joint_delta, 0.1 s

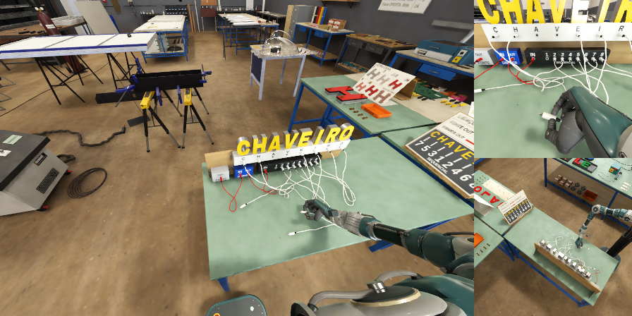R joints 7 72 -60 74 25 21 90, 409 -414 46, 17 57 -80, 96 -27 1, 1, tips 17 34 106, 19 56 108, 6 44 65, -10 42 58, -21 41 52. Torso joints 892. Base. Head -11 46. Camera 131 -23 795, 68 -14 -72, -20 -98 0

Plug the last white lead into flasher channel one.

R457535553561560463462499t500505498i501495497m500500500r500500500l501500500 E500500
